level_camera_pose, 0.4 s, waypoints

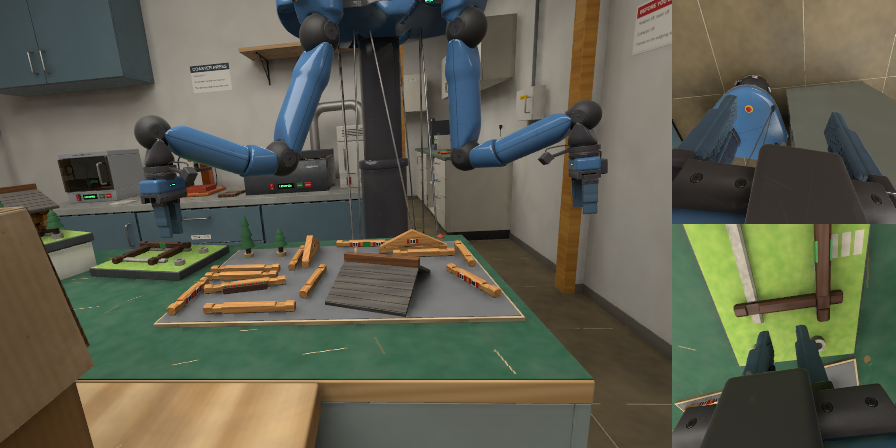R -401 182 812, -1 100 0, 24 0 97, 26. L 623 214 901, 6 100 -6, -36 -4 -93, 94. Base. Camera 271, -2 23 97, 100 7 0
R400546453499600500524500597026 L656554475506600494464496407094 B500500500

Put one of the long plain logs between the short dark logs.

R424547426500600500518500598032 L656553475
